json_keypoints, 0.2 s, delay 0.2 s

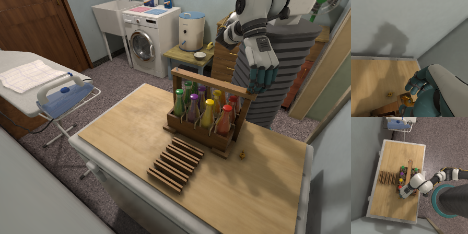R 544 -420 1120, 0 0 -100, 99 13 0, 28, tips 15 25 125, 21 69 125, 4 69 125, -13 69 122, -28 71 110. Base. Camera 957 -716 1425, -71 7 -70, 12 99 -3
{"arm": {"points": [544.1, -420.0, 1239.6, 519.8, -423.6, 1119.7, 567.8, -417.3, 1119.5], "thumb": [15.3, 25.3, 124.7], "index": [20.8, 68.9, 125.2], "middle": [3.8, 68.6, 125.2], "ring": [-12.7, 69.2, 121.5], "little": [-28.0, 70.9, 109.5]}, "base": [0.0, 0.0, 0.000]}

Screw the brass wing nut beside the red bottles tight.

{"arm": {"points": [543.8, -419.7, 1229.7, 519.3, -423.3, 1109.7, 567.8, -416.4, 1109.6], "thumb": [15.3, 25.2, 124.6], "index": [20.7, 69.2, 125.2], "middle": [3.8, 69.1, 125.3], "ring": [-12.6, 69.2, 121.5], "little": [-27.9, 71.1, 109.5]}}
